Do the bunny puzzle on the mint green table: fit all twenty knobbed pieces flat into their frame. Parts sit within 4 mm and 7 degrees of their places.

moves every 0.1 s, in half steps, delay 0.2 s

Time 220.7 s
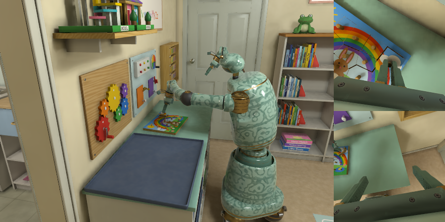C520 R582596749445583513524500597110e657599770 L493657679470595499499501600009e532607611

hold
hold
L501504498501500498500
L499508497501500496500
L499510497
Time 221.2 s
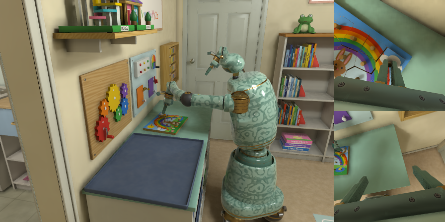C520 R582596749445583513524500597110e657599770 L493658679470595499499501600009e532609611

L501510498
L503510499
L501508498
L500508500
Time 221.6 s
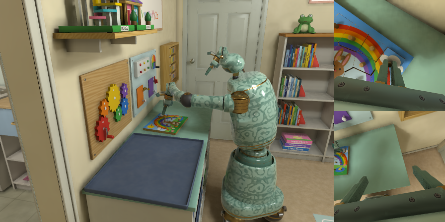C520 R582596749445583513524500597110e657599770 L493660679472596499499500600009e532610610

L502506501
hold
hold
hold
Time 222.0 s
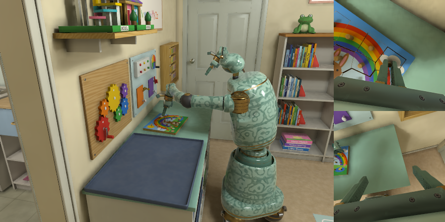C520 R582596749445583513524500597110e657599770 L493662679472596500499500600009e532611610

L501500498500500500517
hold
hold
hold
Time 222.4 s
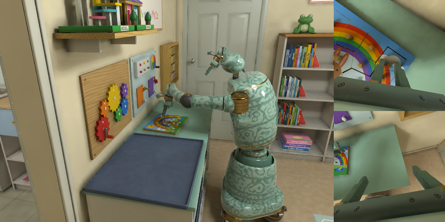C520 R582596749445583513524500597110e657599770 L493662679472596500499500600026e532611610

L502492501
L502478501
L504460499
L513446500
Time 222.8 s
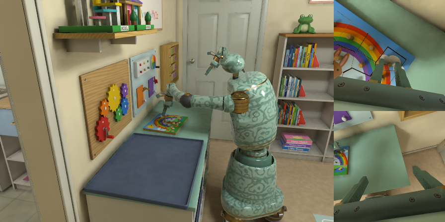C520 R582596749445583513524500597110e657599770 L493660679472596500499500600026e532610610

L513434500
L509428499
L503432499
L496444501
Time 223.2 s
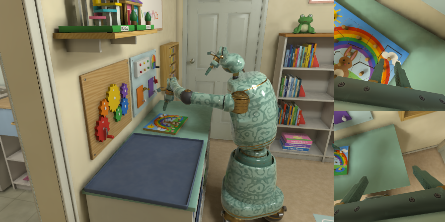C520 R582596749445583513524500597110e657599770 L495647679472596500499500600026e532603610

L492458499
L490470499
L494482500
L498492499
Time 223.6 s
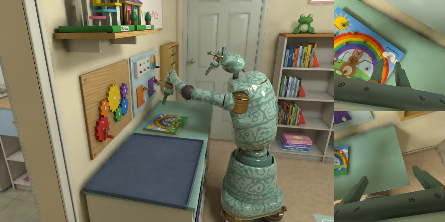C520 R582596749445583513524500597110e657599770 L493637679472596499499500600026e533597612

hold
hold
hold
hold
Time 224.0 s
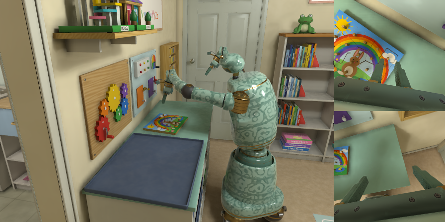C520 R582596749445583513524500597110e657599770 L493637679472596499499500600026e534597612

hold
hold
hold
hold
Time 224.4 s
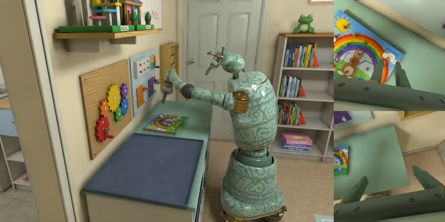C520 R582596749445583513524500597110e657599770 L493637679472596499499500600026e534597612

hold
hold
hold
hold
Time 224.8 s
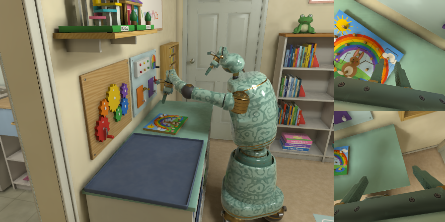C520 R582596749445583513524500597110e657599770 L493637679472596499499500600026e534597612

done
